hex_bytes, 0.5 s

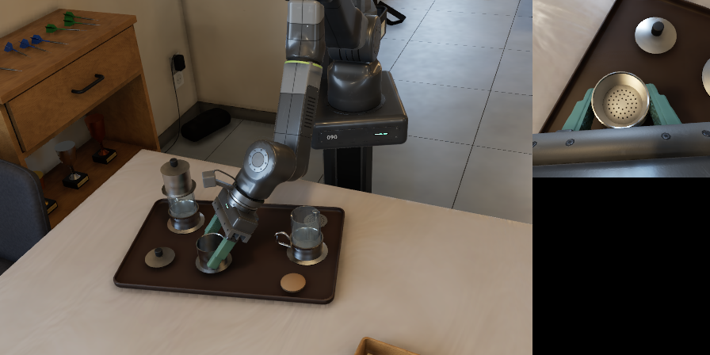R -177 782 885, -59 78 -20, -33 0 95, 59. Camera 822, -5 57 82, 100 8 0

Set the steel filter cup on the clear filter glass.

83F7D56A88008008008C8
